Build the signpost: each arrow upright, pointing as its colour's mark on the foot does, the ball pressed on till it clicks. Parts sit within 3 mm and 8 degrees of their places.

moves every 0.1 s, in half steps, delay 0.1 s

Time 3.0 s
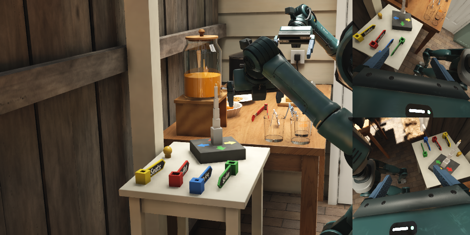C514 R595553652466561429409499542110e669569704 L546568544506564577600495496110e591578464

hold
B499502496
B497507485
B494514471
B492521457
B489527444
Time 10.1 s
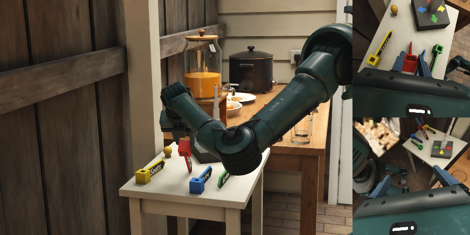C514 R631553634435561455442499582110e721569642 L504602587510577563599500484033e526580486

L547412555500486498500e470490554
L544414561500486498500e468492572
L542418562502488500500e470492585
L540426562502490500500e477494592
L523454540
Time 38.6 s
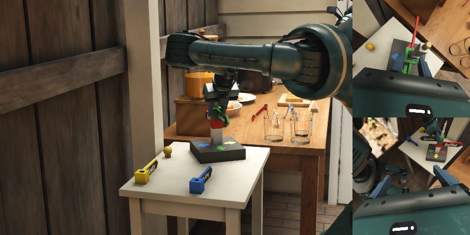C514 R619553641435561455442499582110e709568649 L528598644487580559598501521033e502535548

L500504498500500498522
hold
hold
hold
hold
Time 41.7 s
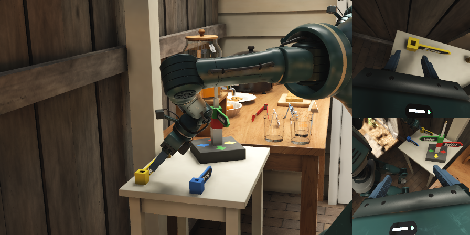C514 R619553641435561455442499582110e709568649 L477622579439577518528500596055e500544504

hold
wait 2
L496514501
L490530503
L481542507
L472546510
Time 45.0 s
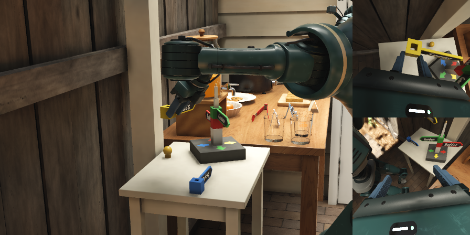C514 R619553641435561455442499582110e709568649 L495583599451577540564501577033e500534506

L574442551502536500500e497468534
L578452551502536498500e499466538
L575462553500538498500
L577470553500538500500
L576478549500536500500
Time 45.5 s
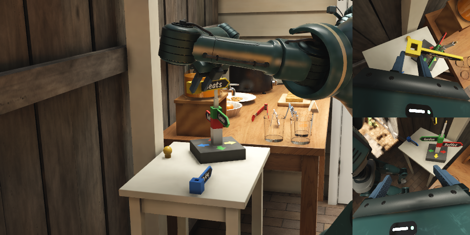C514 R619553641435561455442499582110e709568649 L515570612467577554586500551033e499526517

L572484547502534498500
L563490541502530498500e504484541
L552496534500524500500
L541496526500520500500
L533498521500516498500
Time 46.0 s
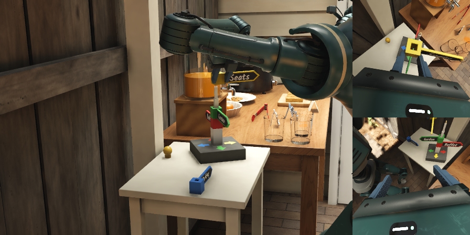C514 R619553641435561455442499582110e709568649 L532566623483577561597501526033e500522528

L520500513500510498500
hold
hold
hold
hold
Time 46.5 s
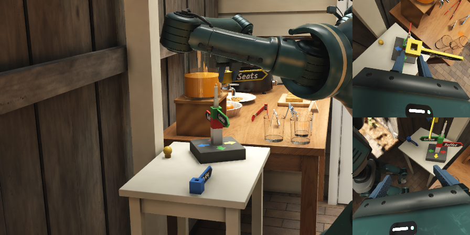C514 R619553641435561455442499582110e709568649 L536566626488577562598500520033e500522530

hold
L494498513
L486498526
L483500538
L479502546500498500500
L477502547e506494531
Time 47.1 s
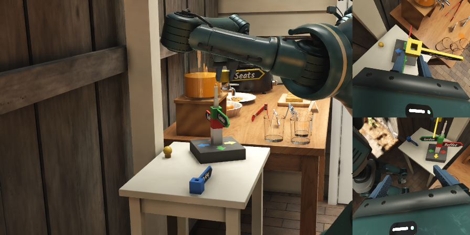C514 R619553641435561455442499582110e709568649 L533566632487577562598500520033e501523535

L480508544
L486520528
L494538511
L497546504
L500546500
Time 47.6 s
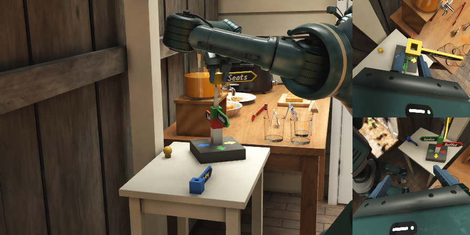C514 R619553641435561455442499582110e709568649 L529572639487577562598500521033e501525540

L502540500
L500530498
L500518498
L500510500
hold
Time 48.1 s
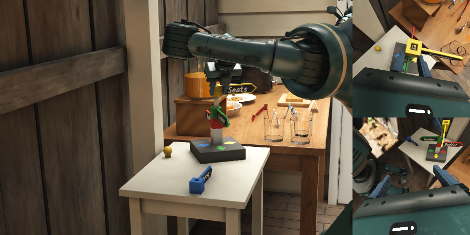C514 R619553641435561455442499582110e709568649 L529580639487577562598500521033e500529541

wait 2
L500500500
L500502500
L500506498
L500508498
L500510500
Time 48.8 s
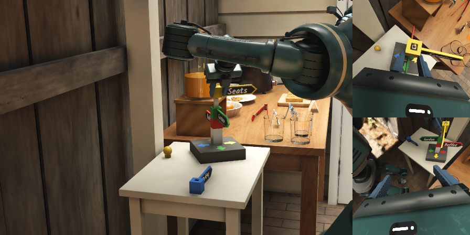C514 R619553641435561455442499582110e709568649 L529581639487577562598500521033e500529541

L500510500
L500510500
L500512500e500498500
L500512500
L502510500
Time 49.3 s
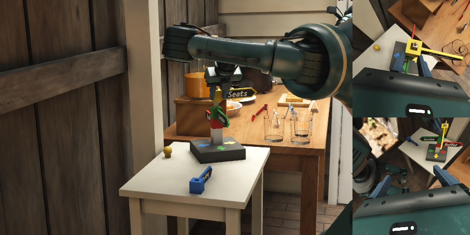C514 R619553641435561455442499582110e709568649 L529584639487577562598500521033e500530541

L502510500
L500512500
L500512500
L500512500
L500510500
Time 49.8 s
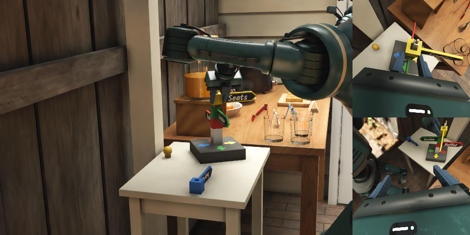C514 R619553641435561455442499582110e709568649 L529587639487577562598500521033e500531542

L500510500
L500512500
L500512500
L500508500
hold
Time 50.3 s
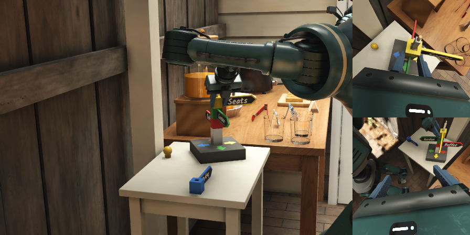C514 R619553641435561455442499582110e709568649 L529590640486577562598501521033e500533542

L500504500
hold
hold
L500500500500500500500
hold
hold
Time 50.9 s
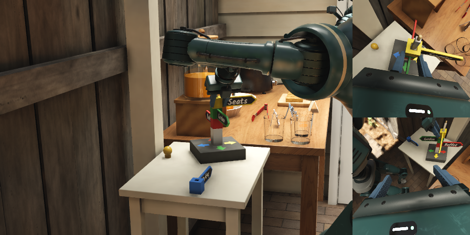C514 R619553641435561455442499582110e709568649 L529590640486577562598501521033e500533542

hold
L500500500500500500522
hold
hold
hold
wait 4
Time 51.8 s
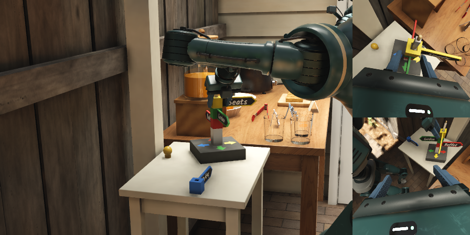C514 R619553641435561455442499582110e709568649 L529590639486577562598501521055e500533542

L501496496
L504486486
L506470473
L505448450498502500500
L500444429498506500500
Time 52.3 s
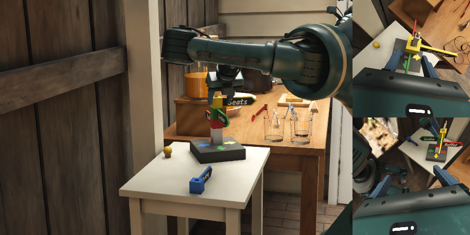C514 R619553641435561455442499582110e709568649 L530584634487577562598501520055e499530536

L488466410498510500500
L478494400498514500500
L470518397498518500500
L468534399498520500500
L467542402498520500500
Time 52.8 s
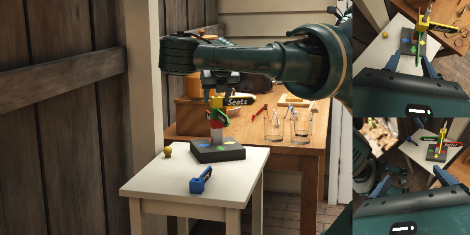C514 R619553641435561455442499582110e709568649 L524583608495578562600500507055e500536504

L465544402498520500500
L465544404498520500500
L465546402496520501500
L463546402496522501500e570534407
L465546402498522502500e572532419
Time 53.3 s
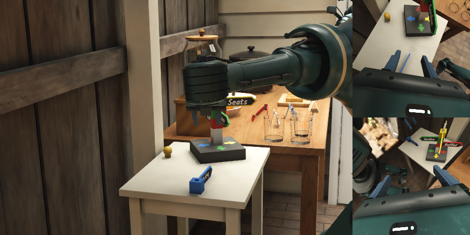C514 R619553641435561455442499582110e709569649 L515595581507579560599500488055e515546473

L465544404498520502500e570526431
L465548404496520501500e562520448
L467554406496522501500
L473560421498520502500
L481568447498518502500
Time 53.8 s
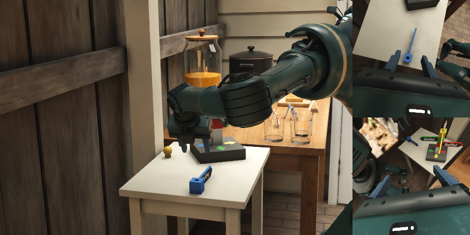C514 R619553641435561455442499582110e709568649 L507609557518580557596500470055e531551460

L490566472498512500500
L499554496498506500500e484504512
L503534508
L503514508500502502500
hold
